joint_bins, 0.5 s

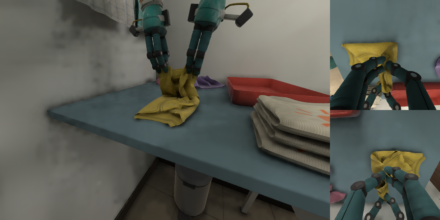R joints 113 36 -70 82 96 -84 -102, 527 46 110, 8 19 -98, -99 12 -6, 0, tips 0 -6 145, 12 6 147, -12 4 146. L joints 141 -18 124 91 -95 -93 132, 542 143 112, 3 -18 -98, 99 -12 6, 0, tips 0 10 146, 12 -6 146, -12 -4 147. Torso joints 432. Base. Head 17 23. Camera 191 27 124, 88 27 -39, 29 -96 0

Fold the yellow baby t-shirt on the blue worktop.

128 128 128 127 128 128 128 0 128 128 128 128 128 128 128 128 128 128 128 128 127 128 128 128 0 128 128 128 128 128 128 128 128 128 128 86 129 128 128 128
